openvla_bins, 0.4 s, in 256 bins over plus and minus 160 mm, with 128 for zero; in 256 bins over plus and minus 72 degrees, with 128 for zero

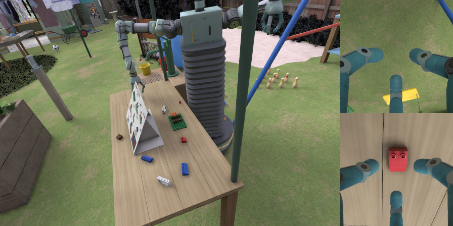R -269 -186 1535, 16 78 60, -98 4 22, 52, tips 0 -34 147, 29 17 147, -29 17 147. L 571 -473 1021, 16 78 60, -44 -48 75, 40, tips 0 28 147, 24 -14 147, -24 -14 147. Base. Camera 802, -16 -78 -60

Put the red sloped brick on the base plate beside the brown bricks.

128 128 128 128 128 128 93 128 128 128 128 128 128 128 128 128 128 128 128 128 128 128 71 128 128 128 128 128 128 128 128 128 128 128 128
